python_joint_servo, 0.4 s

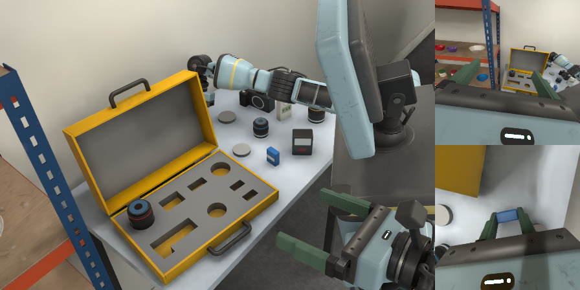R joints 88 37 -47 34 -100 96 -88, 615 -425 49, 7 41 -91, 99 -16 0, 41. L joints 74 81 44 143 116 -90 -140, 178 300 488, 91 -40 -9, -41 -90 -17, 110. Torso joints 488. Base. Camera 167 695 961, 24 -72 -65, -97 -25 -8
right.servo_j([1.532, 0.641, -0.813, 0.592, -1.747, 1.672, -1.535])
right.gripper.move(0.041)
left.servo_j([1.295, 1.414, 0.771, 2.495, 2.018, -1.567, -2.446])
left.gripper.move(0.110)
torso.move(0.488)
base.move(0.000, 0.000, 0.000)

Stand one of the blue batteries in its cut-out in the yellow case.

right.servo_j([1.663, 0.653, -0.832, 0.547, -1.753, 1.777, -1.538])
right.gripper.move(0.001)
left.servo_j([1.295, 1.412, 0.772, 2.495, 2.018, -1.570, -2.447])
